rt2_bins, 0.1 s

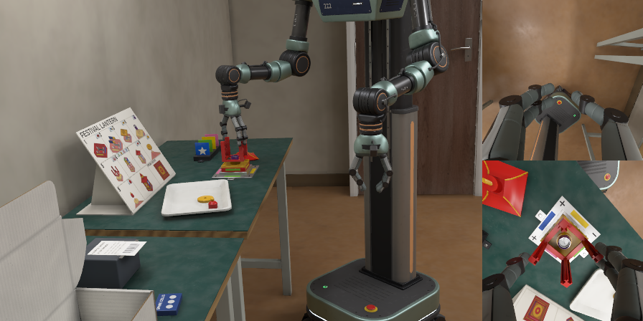R 441 -268 130, 0 -1 -100, 7 100 -1, 99, tips 0 -59 146, 12 57 147, -12 58 147. L 461 395 94, 1 0 -100, 68 -74 0, 26, tips 0 22 146, 12 -20 146, -12 -20 146. Base. Camera 1592 1356 583, -57 -78 -26, -80 60 -7

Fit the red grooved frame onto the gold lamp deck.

0 128 128 126 128 128 128 85 128 128 128 128 128 128 128 128 128 128 128 128 128 128 128 202 128 128 128 128 128 128 128 128 128 128 128 128
